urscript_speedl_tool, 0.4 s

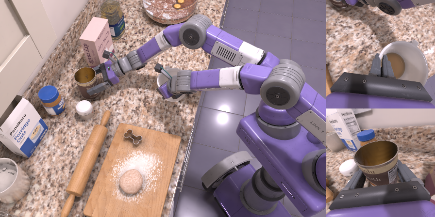R -321 910 737, -90 31 -29, -30 0 95, 83. L -18 895 691, -38 79 48, 75 -4 66, 9. Camera 967, -1 83 56, 100 1 0

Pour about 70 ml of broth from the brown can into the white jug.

speedl(in_tool([-0.003, 0.000, 0.002, 0.00, 0.00, 0.00]), a=5) # right
rq_move(0) # right
speedl(in_tool([0.001, 0.000, -0.001, 0.00, 0.00, 0.00]), a=5) # left
rq_move(172) # left
